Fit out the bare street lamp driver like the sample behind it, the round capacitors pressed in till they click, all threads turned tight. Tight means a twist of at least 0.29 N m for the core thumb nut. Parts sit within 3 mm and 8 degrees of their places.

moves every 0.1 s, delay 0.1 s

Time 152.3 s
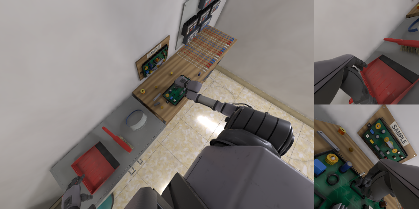C568 R545698373502596528426483565005t515536624i521556625m505558625r488542556l472539551e611629285 L402672199491600499562504422096t515512623i526395624m505394625r484394622l460398603e464618111

R499504499
R500503499
R500502498
R500501496
R499501498498500499500
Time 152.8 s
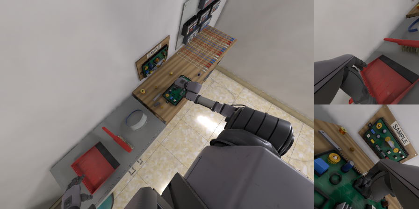C568 R544700372501596528426482565005t515536624i521556625m505558625r488542556l472539551e610630284 L402672199491600499562504422096t515512623i526395624m505394625r484394622l460398603e464618111

R499502500496499498500
R499503503494500497500t503519493i499488495m500488494r500501499l500501500
R499504503493500496500
R499506503494500496500
R500507502495500497500t504522491i499487495m500486493
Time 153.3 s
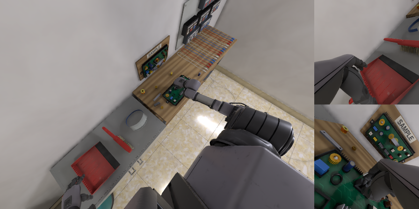C568 R544701372506598519426491566006t515536624i521555625m505558625r488543556l472540551e608630287 L402672199491600499562504422096t515512623i526395624m505394625r484394622l460398603e464618111

R501507501t504524490i499488495m500487493
hold
Rt503525490m500489495
hold
Rt503529487i499487494m500488493
R501508500t504532485i499485493m500486492
R501509500t504533485
R502510499
R502511499
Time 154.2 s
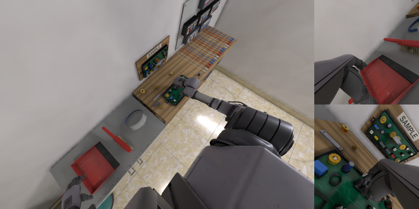C568 R543701373507598516425494566006t515534624i521554624m505556624r488543555l472540551e606631289 L403672199491600499562504422096t515512623i526395624m505394625r484394622l460398603e464618111

hold
R502511499
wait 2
R501505499
R500499499500500500500
R499495500
R499493500
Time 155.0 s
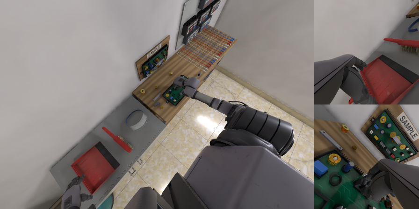C568 R543701373507598516426494567005t515535624i521554625m505557625r488543555l472540551e607631289 L402672199491600499562504422096t515512623i526395624m505394625r484394622l460398603e464618111

R499493501
R500494501t504528488i499486494
R500497500t504522492i499489496m500488494l500500499
hold
Ri499489495
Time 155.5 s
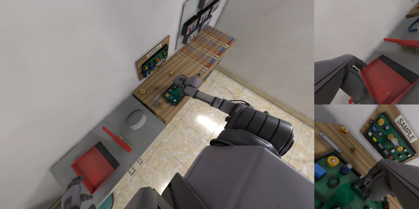C568 R543698373507598516426494566005t515535624i521554625m505557625r488543555l472540551e609629290 L403672199491600499562504422096t515512623i526395624m505394625r484394622l460398603e464618111

Rt503522491
hold
hold
hold
R501500501
hold
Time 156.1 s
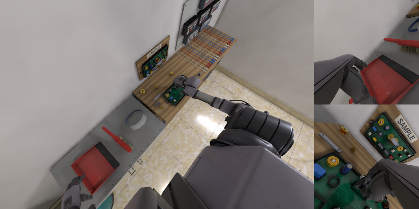C568 R543698373507598516425494566006t515535624i521554625m505557625r488543555l472540550e608629290 L402672199491600499562504422096t515512623i526395624m505394625r484394622l460398603e464618111

hold
hold
R501500499504502501500
R502500499508504503500
R502502498509505503500t504524490i499488495m500487493
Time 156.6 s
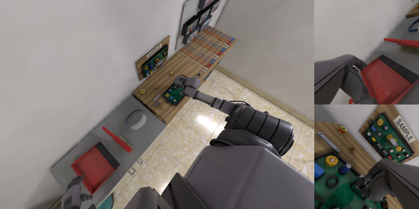C568 R544698373506598520427491568006t515535624i521554625m505557625r488543555l472540550e609629289 L402672200491600499562504422096t515512623i526395624m505394625r484394622l460398603e464618111

R501502498509504503500t504522491i499489495m500488493
R500502499506503502500
R500504499
R500504501
R500504500
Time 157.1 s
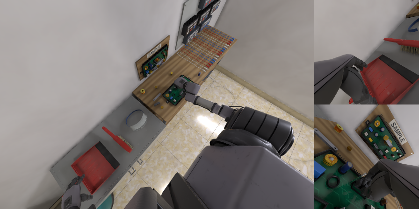C568 R544700373504595529431481570006t515535624i521554625m505557625r488543555l472540550e608632283 L402672199491600499562504422096t515512623i526395624m505394625r484394622l460398603e464618111

R500502497
R500501496
R500501498498500499500
R500501501496500498500
R499503502494500497500
